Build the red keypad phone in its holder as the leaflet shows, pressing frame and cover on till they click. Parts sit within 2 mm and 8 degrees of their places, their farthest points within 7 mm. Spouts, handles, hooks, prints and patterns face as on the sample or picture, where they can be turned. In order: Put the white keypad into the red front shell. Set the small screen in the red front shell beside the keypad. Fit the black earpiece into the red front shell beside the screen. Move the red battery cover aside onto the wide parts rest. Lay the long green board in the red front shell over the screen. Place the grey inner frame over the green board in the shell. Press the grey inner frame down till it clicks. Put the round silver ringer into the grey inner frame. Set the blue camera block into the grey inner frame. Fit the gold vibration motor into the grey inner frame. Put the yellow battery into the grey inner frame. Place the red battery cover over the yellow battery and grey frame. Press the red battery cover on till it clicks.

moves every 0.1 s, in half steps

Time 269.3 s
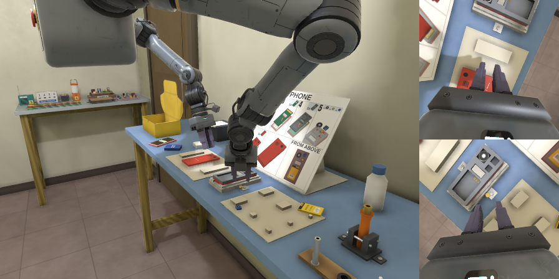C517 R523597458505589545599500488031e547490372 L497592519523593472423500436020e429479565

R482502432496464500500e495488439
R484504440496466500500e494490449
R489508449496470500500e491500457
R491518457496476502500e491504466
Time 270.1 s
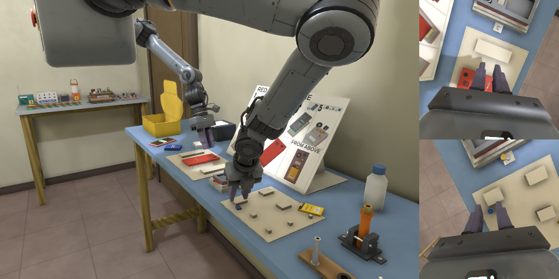C517 R518603439490591539597500525031e544490357 L497592519523593472423500436020e429479565

R501504497
hold
hold
hold
R500506500
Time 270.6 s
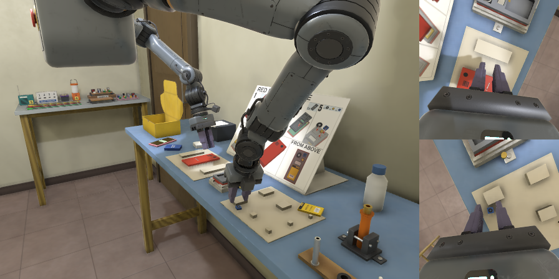C517 R519604439490591539597500525031e544491356 L497592519523593472423500436020e429479565

R500514500500498500500
R500518500
R501520502
R502518499
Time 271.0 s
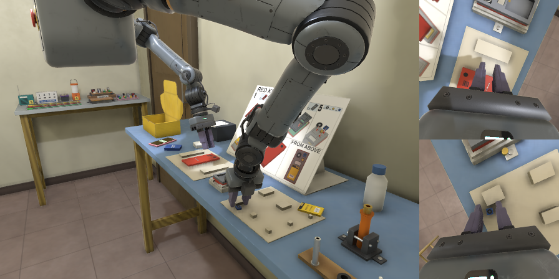C517 R519608439489591539597500526031e543493357 L497592519523593472423500436020e429479565

R499512498
R500506500
hold
hold
R500500500500498500478
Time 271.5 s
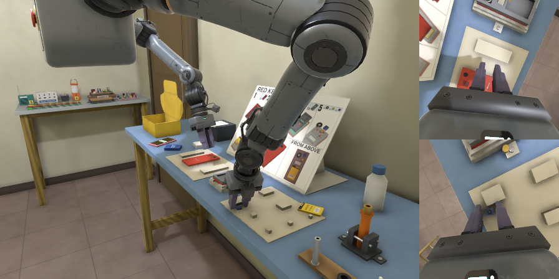C517 R519609439490591539597500526031e543494358 L497592519523593472423500436020e429479565

hold
R500500500500500500500
hold
hold
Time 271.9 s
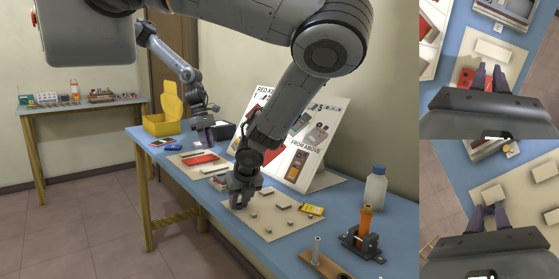C517 R519609439489591539596500526020e543494358 L497592519523593472423500436020e429479565

hold
hold
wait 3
R500488500
R502476504500502500500
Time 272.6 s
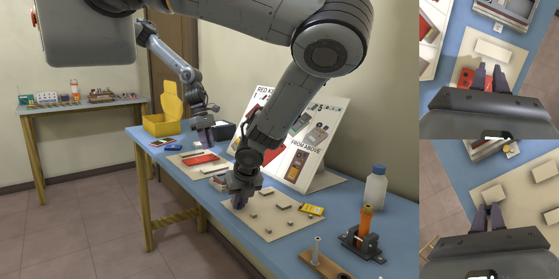C517 R518608439489591539597500526014e543494358 L497592519523593472423500436020e429479565

R506468511500508500500
R509464522500516500500
R516462539500524500500
R519462553500532500500
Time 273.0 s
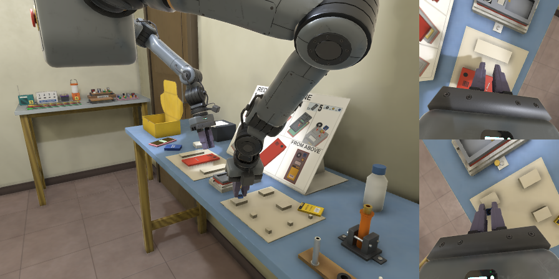C517 R521600444494591540599500515014e544491358 L497592519523593472423500436020e429479565

R518472551500534500500
R515486542500534500500
R515494537500536500500e505508536
R516496539500536500500
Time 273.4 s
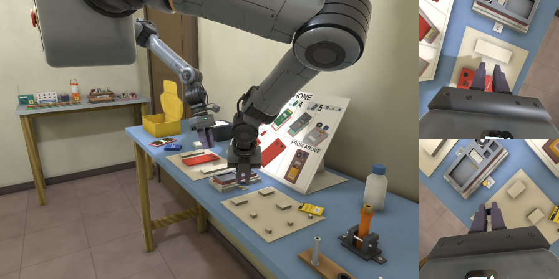C517 R524596454505591540599500488014e546492365 L497592519523593472423500436020e429479565

R518496543500534500500
R516498543500534500500
R517498545500536500500
R516498543499536498500
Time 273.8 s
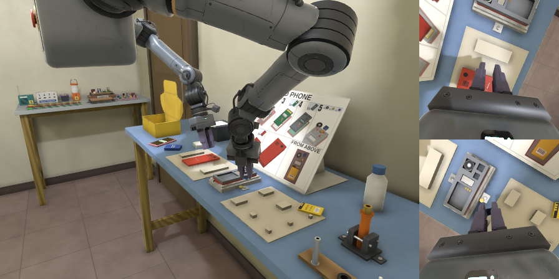C517 R528596463515591538592501462014e545496375 L497592519523593472423500436020e429479565

R518498543499534498500
R519498544500534500500
R519498544500536500500
R516498543500536500500
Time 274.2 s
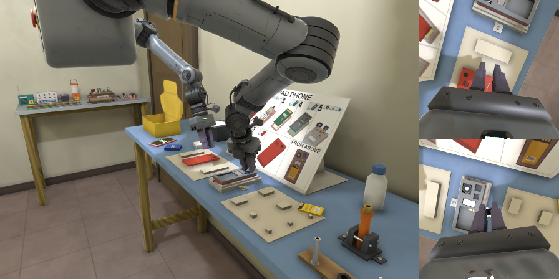C517 R532595473525591532579500438014e543500386 L497592519523593472423500436020e429479565

R515498542500534500500
R515500537498532501500
R511504530500528500500
R509506525499524498500
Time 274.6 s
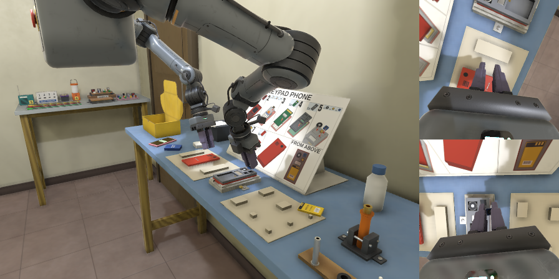C517 R535595482531591525562501421014e539505397 L497592519523593472423500436020e429479565

R508512523499520498500
R510514527500516500500
R508516519500512500500
R504512512500508500500
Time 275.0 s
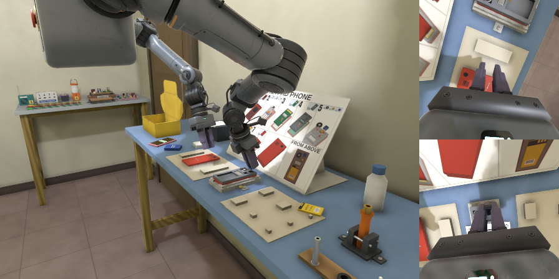C517 R537599486535592520551500414014e535508405 L497592519523593472423500436020e429479565

R503506505
hold
hold
hold
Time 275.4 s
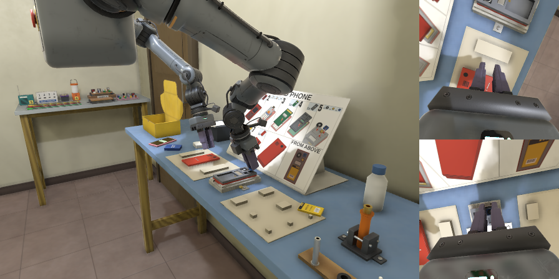C517 R537599487535592520550500413014e535508405 L497592519523593472423500436020e429479565

hold
R500500500
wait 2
R497506499500502500500
R497512499
R498514501
R498512501
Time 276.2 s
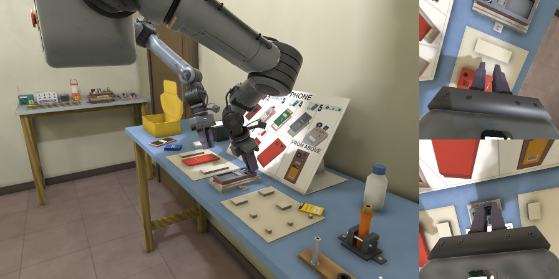C517 R537601487535592520549500413014e534509406 L497592519523593472423500436020e429479565

hold
hold
R500502500
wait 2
R500500500500500500510
R500500500500500500507
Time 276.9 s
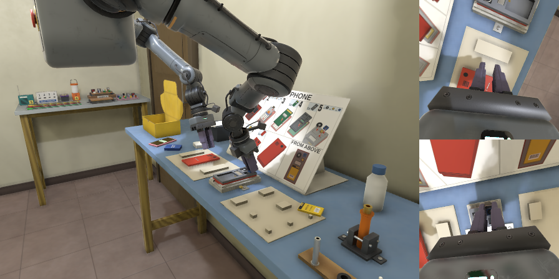C517 R537602487535592520549500413014e534509406 L497592519523593472423500436020e429479565

hold
hold
R500496500
R501484497
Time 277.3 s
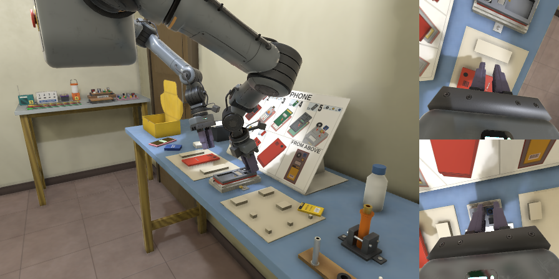C517 R537602487535592520549500413021e534509406 L497592519523593472423500436020e429479565

R512480485500496500500 L503500494
R528484463498490505500 L509502484
R544490438496484509500 L519504463
R551496426496480509500 L533508442
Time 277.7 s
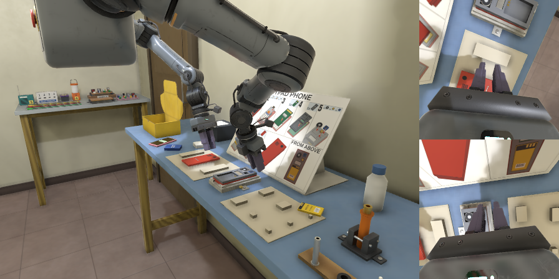C517 R542598479531593521555500416021e539505397 L499592515523593472423500436020e432480564

R553500420496480509540 L542510426
R552502418496480509540e523464424 L547510414
R556500421496478509540 L548510411
R556498421494478510540 L550510410
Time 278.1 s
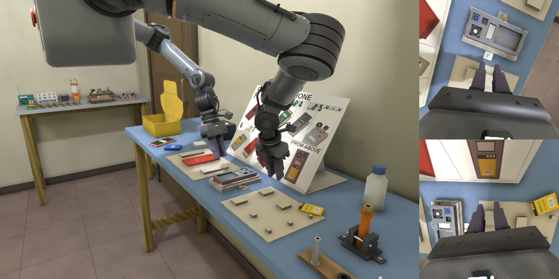C517 R554598462521595522568502426030e545498380 L509595497523593472423500436020e447486556

R553500420493480508540 L550510410e571522442
R553500420493480508532 L550510410e568518439
R549502426495480507500 L545510418
R545506435494482506500 L540514429
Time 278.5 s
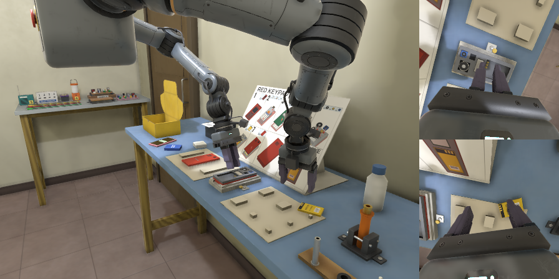C517 R566598445512597520578503438076e546493368 L520597478523593472423500436020e461490543

R533516446494486506500 L531520443
R525522462497490504500 L523526458
R518524475499494503500 L516528471
R510520485498496501500 L509524484
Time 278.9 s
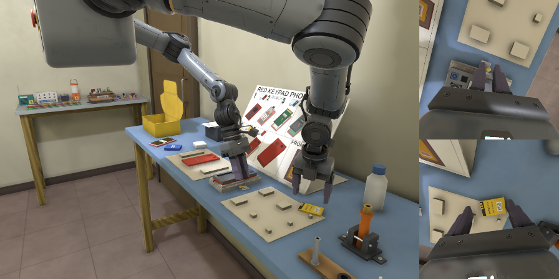C517 R572603435507598518583504445076e546492365 L526602468523593472423500436020e467496533

R503514494 L503514494
hold
hold
L500500500
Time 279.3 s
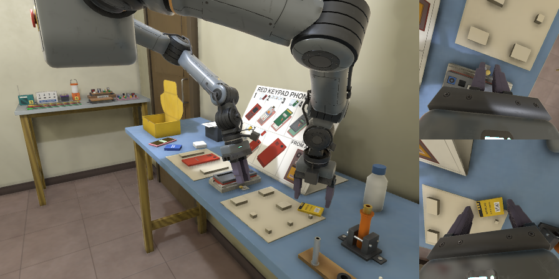C517 R573604435507598517584504445076e545493366 L527604467523593472423500436020e468497531

hold
hold
L500508500498498501500
L501514502497498499500
L501518502
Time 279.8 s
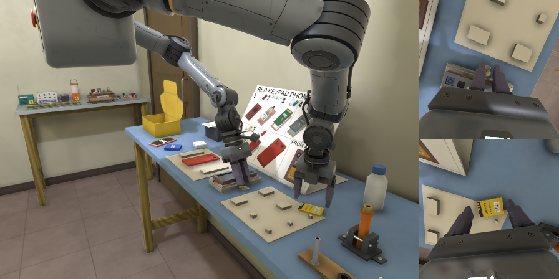C517 R573604435507598517584504445076e545493366 L527606467524593471424499436020e467498531

L502518504499498498500
L500514500
L500512500
L500508500
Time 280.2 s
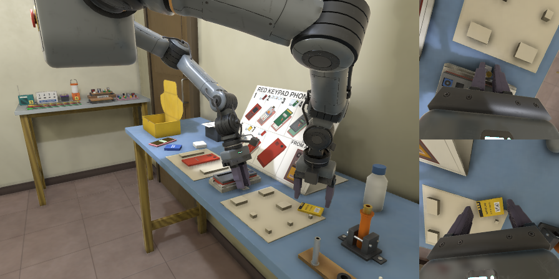C517 R573604435507598517584504445076e545493366 L527609467524593471424500435020e467500530

hold
hold
L500502500500500500489
hold
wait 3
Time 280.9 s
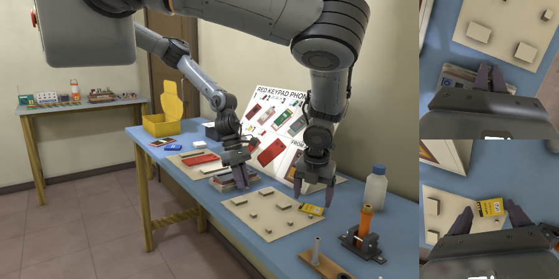C517 R572604435507598517584504445076e545493366 L527609467524593471424500435012e467500530

hold
hold
L501502502500500500496
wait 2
L503490501
L503476501
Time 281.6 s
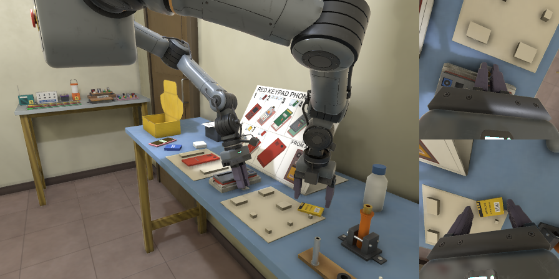C517 R573604434507598517584504445076e545493366 L527609467524593471424500435012e467500531

L504464503
L502462504501498502500
L504472507501488502500
L506484508501478502500
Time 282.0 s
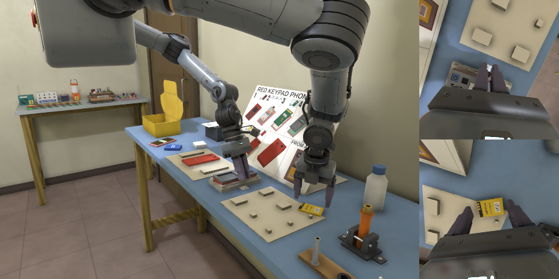C517 R573604435507598517584504445076e545493366 L527601468525593473427500432012e467496533

L507492512502470504500
L508492516505464504500
L508492519505462504500
L508492519502464504500
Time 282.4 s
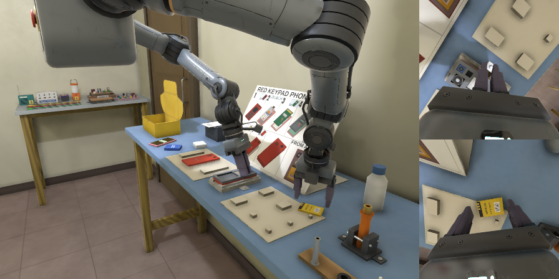C517 R573604435507598517584504445076e545493366 L529599471528594482447499415012e466497533

L506494520502464504500
L508494519503464505500
L508494519503464505500
L508494519502462504500
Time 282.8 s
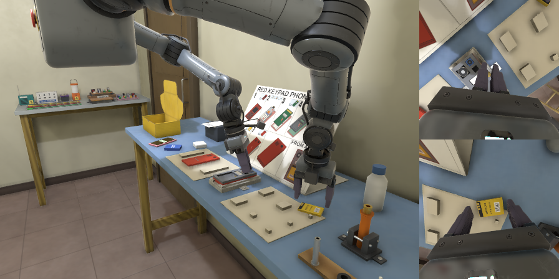C517 R573604435507598517584504445076e545493366 L531598476529595491472499404012e466498533

L505496518502464504500
L505498513500464504500
L504500512500466504500
L505500513500470504500
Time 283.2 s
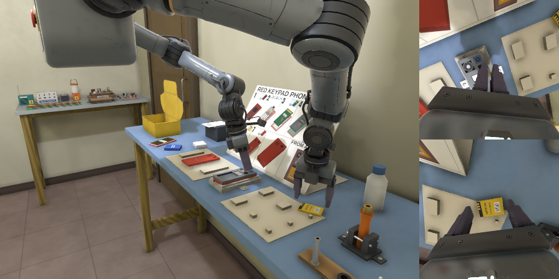C517 R573604435507598517584504445076e545493366 L531597479527596499499499400012e467500530

L507504517502476504500
L508510520502480504500
L506512515499486503500
L503512510498492501500
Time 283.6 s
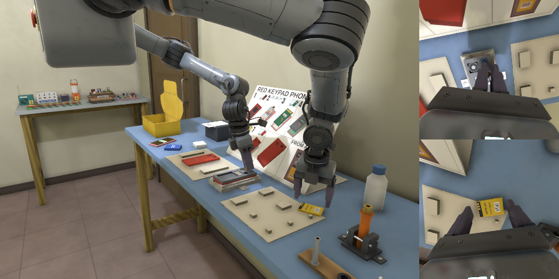C517 R573604435507598517584503445076e545493366 L533599483524597503515500401012e467502528

L501508506500496500500
hold
L502500499
hold
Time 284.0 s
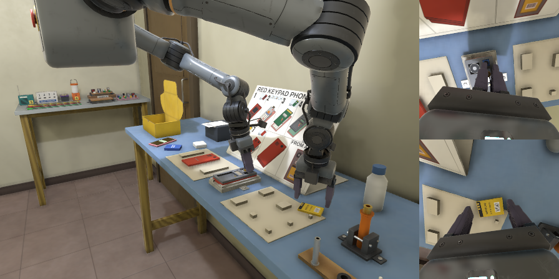C517 R573604435507598517584504445076e545493366 L533600483524597504517500401012e467502528

hold
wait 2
L500506500
L499510503
L498512501
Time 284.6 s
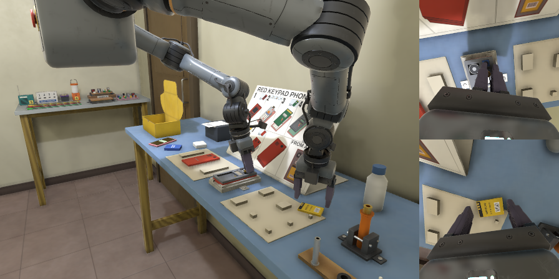C517 R573604435507598517584504445076e545493366 L533601484524597504517500401012e467503528

L500510500
L503506501
L504502500501502497500
L503500501502500487500
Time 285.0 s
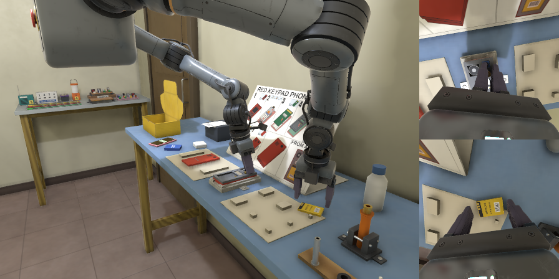C517 R573604435507598517584504445076e545493366 L534603484525597504516500401012e467503527

L500500500503500480500
R500500500 L498500501503500485500
L497502499501500493500
hold
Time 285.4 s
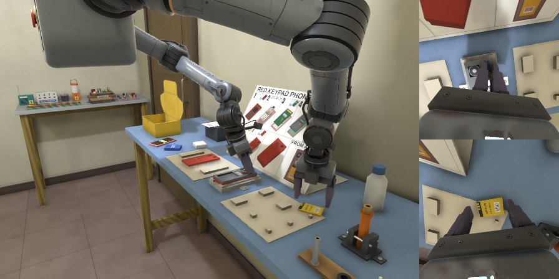C517 R573604435507598517584504445076e545493366 L534602484535593506517500401012e464504531

hold
hold
L500502500498500501510
L500502500498500501507
hold
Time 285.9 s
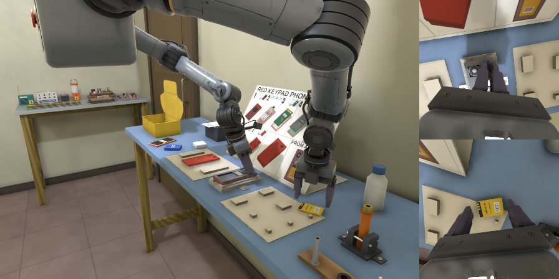C517 R573604435507598517584504445076e545493366 L534602484535594505516499401013e464504531

hold
L499502503
hold
L498496501
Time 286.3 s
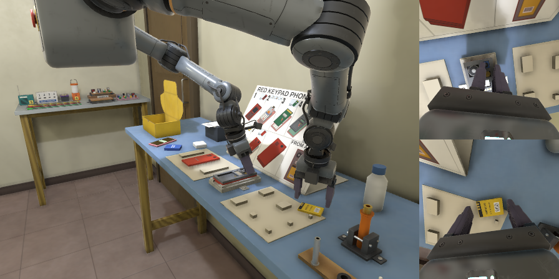C517 R573604435507598517584504445076e545493366 L534602484535594505516499401019e464504531

L497486504
L491480516502498499500
L473482539502492499500
L457490559501488497500e462484552
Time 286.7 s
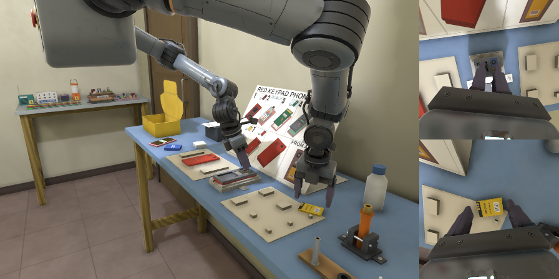C517 R573604434507598517584504445076e545493366 L529599489535593507520500402019e461502536

L448496573501486497500
L444498579501486497540
L442500578501486497540
L442500578501484497540
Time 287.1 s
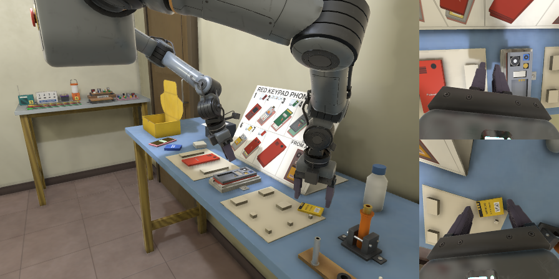C517 R573604435507598517584504445076e545493366 L517598507537592512531500405024e449499549

L442500578501484497540
L443500580501486497540
L443500580501486497533
L448500573501486497500
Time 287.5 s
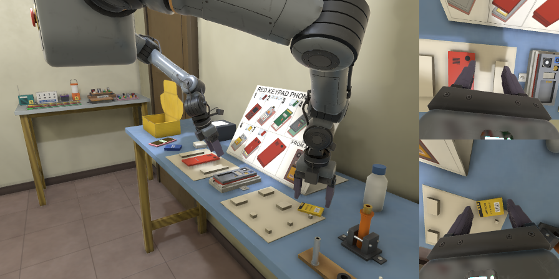C517 R573604435507598517584504445076e545493366 L504598524537591517542500409059e432496559

L453504565501486497500
L461512555501488497500e456488519
L470518541501492497500
L480518526
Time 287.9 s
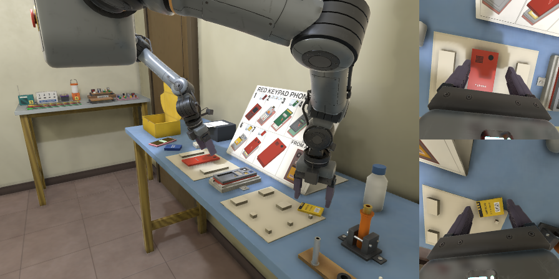C517 R573604435507598517584504445076e545493366 L496601535537591520549499413079e422494563

L488518515500498500500
L495512507500498500500
L499506503
hold
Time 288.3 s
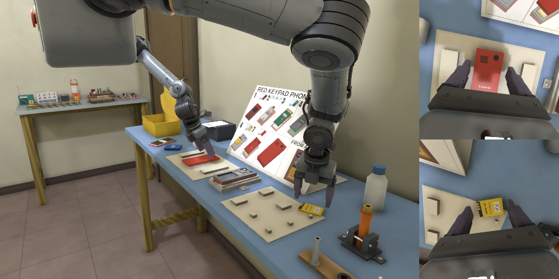C517 R573604435507598517584504445076e545493366 L495603536537591520549499413079e420494563

L500500500
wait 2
R500506500
R500514500
R500520500499500498500
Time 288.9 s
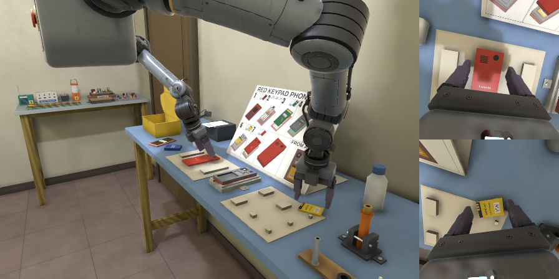C517 R573606434507598517584504445076e545494366 L495603536537591520549499413079e420494563

R500522500
R498520501499500498500
R500514500
R500506500
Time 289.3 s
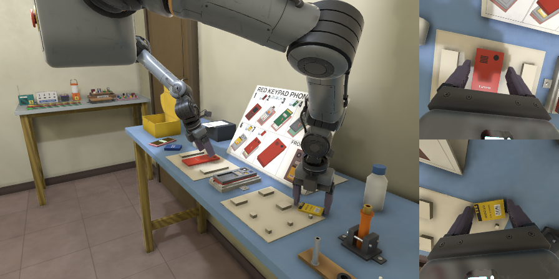C517 R573610435508598516584502445076e545496368 L495603536537591520549499413079e420494563

hold
R500500500500500500482
hold
hold
hold
